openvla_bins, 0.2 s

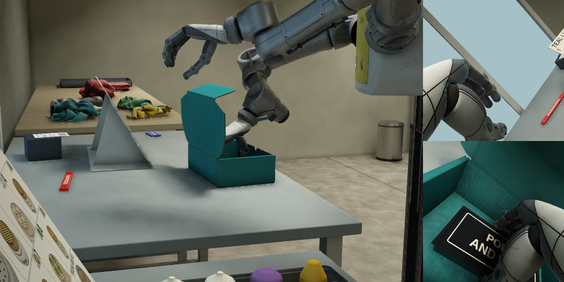R 53 82 1682, 0 98 18, -93 7 -35, 67, tips 12 10 134, 25 93 136, 7 93 136, -10 94 132. L -77 -180 1390, -56 81 20, 79 59 -18, 34, tips 14 -26 134, 25 -76 135, 6 -76 136, -12 -76 131. Base. Camera 1182, 0 -98 -18

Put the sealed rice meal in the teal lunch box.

128 129 128 128 128 128 133 128 114 129 129 136 128 129 133 129 128 131 128 128 128 128 128 128 128 84 128 128 128 128 128 128 128 128 128 128 128 128 128 128 128
